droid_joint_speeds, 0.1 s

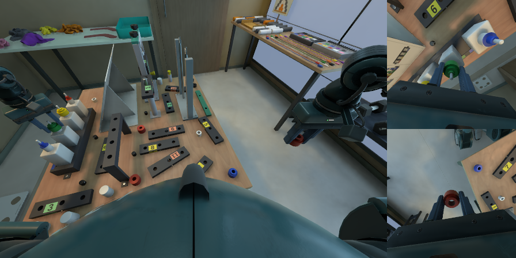R joints 126 75 -121 130 -81 87 -129, 336 -300 231, 1 0 -100, -1 100 0, 35. L joints 90 73 -99 69 -87 81 -133, 457 559 147, 1 0 -100, -77 64 0, 34. Torso joints 386. Base. Head 0 50. Camera 106 0 550, 64 0 -77, 0 -100 0

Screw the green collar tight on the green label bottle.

[-0.01, -0.01, 0.00, -0.01, 0.00, 0.00, -0.01, 1.00, -0.09, -0.02, 0.08, -0.02, -0.04, -0.02, -1.61, 0.58, 0.000, 0.000, 0.000, 0.00, 0.00, 0.00]
